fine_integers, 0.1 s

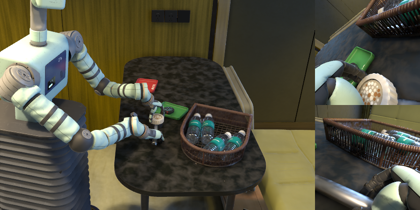R 493 148 17, -11 56 -82, 98 19 0, 19, tips 13 22 105, 19 53 105, 3 54 105. L 463 292 47, 0 0 -100, -50 -87 0, 69, tips 13 0 104, 18 -81 106, 3 -81 105. Base. Camera 837 -1365 1041, -19 86 -48, 97 23 3
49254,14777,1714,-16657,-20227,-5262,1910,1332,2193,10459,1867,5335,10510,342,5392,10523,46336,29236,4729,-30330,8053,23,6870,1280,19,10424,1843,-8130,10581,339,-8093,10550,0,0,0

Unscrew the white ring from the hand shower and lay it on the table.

49296,14699,1683,-16661,-20235,-5263,429,1440,4309,9758,1711,3672,9830,375,4888,10268,46466,29368,5948,-29959,9370,31,7264,1280,217,10425,1843,-8443,10581,338,-8444,10550,0,4,-1
